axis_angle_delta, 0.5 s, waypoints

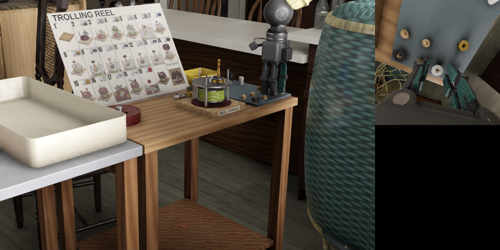R 510 -305 35, 1 0 -100, 4 -100 0, 40. Camera -363 1101 473, 62 -71 -33, -75 -66 1

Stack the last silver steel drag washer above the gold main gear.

position: -0.1 -0.1 -0.4; rotation: 0.34 -0.84 -0.43 0.1; gripper: 2.1
